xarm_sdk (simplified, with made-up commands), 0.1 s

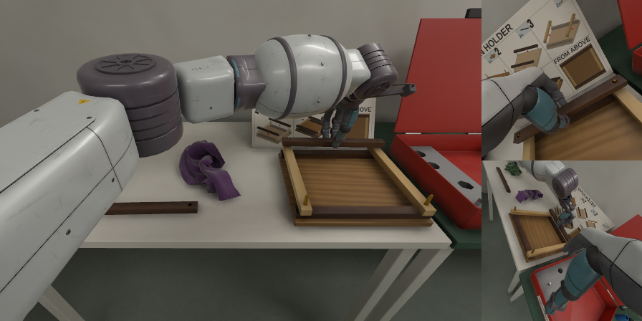R 605 -553 228, 1 0 -100, 77 64 1, 119, tips 21 -12 152, 30 128 154, 6 128 155. L 873 -280 85, 0 1 -100, -100 0 0, 21, tips 21 -37 153, 30 -78 155, 5 -79 155. Base. Head 0 35. Camera 270 0 433, 81 0 -58, 0 -100 0
right.set_servo_cartesian([605.1, -552.6, 228.4, 179.6, 0.2, 129.6])
right.set_gripper_position(850)
right.move_thumb(21.5, -12.1, 152.2)
right.move_index(29.8, 128.3, 154.0)
right.move_middle(5.6, 128.5, 154.7)
left.set_servo_cartesian([872.6, -280.2, 84.7, 180.0, 0.4, -89.9])
left.set_gripper_position(153)
left.move_thumb(21.3, -36.6, 153.1)
left.move_index(29.8, -78.3, 154.8)
left.move_middle(5.5, -78.6, 154.7)
base.move(0.0, 0.0, 0.0)
head.move(0.0, 35.5)

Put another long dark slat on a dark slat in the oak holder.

right.set_servo_cartesian([604.7, -552.8, 228.8, 179.6, 0.2, 129.6])
right.move_thumb(21.4, -12.5, 152.7)
right.move_index(29.8, 128.4, 154.0)
right.move_middle(5.7, 128.4, 154.6)
left.set_servo_cartesian([871.6, -280.2, 99.7, 180.0, 0.4, -92.4])
left.move_thumb(21.3, -36.6, 152.1)
left.move_index(29.8, -79.3, 154.8)
left.move_middle(5.5, -79.6, 154.7)
base.move(0.1, 0.0, 0.0)
